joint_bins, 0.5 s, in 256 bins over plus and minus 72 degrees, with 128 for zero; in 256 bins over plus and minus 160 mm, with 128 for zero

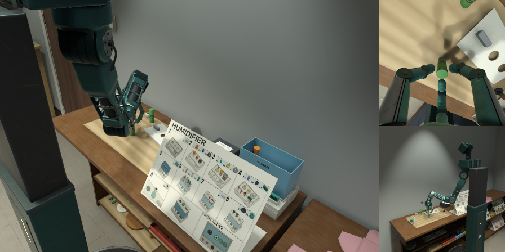R joints -36 18 93 32 -87 129, 397 303 88, 0 0 -100, 4 -100 0, 34, tips 0 -25 152, 22 13 153, -22 13 153. Torso joints 718. Base. Camera -241 -630 752, 64 56 -52, 68 -73 5

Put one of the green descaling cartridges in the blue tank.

128 128 128 128 128 128 35 128 134 128 123 125 128 134 125 128 128 128 128 128
